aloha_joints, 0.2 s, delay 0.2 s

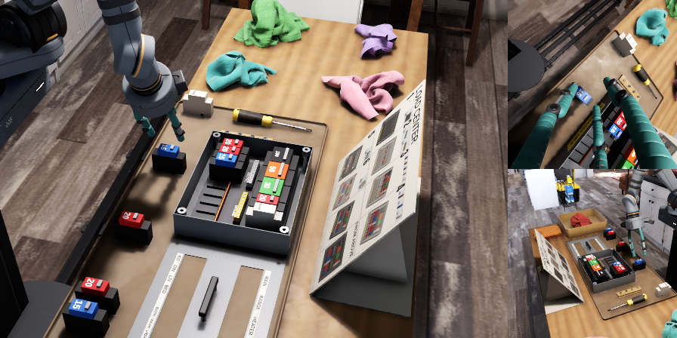R joints -48 68 29 136 38 42 -76, 415 165 963, 0 47 -88, 0 88 47, 62. Torso joints 827. Base. Camera 836 -934 1837, -15 75 -65, 97 22 3
[-0.832, 1.183, 0.504, 2.370, 0.664, 0.735, -1.326, 0.49, 0.827, 0.000, 0.000, 0.000]

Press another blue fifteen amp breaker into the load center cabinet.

[-0.840, 1.190, 0.522, 2.367, 0.685, 0.716, -1.339, 0.49, 0.827, 0.000, 0.000, 0.000]
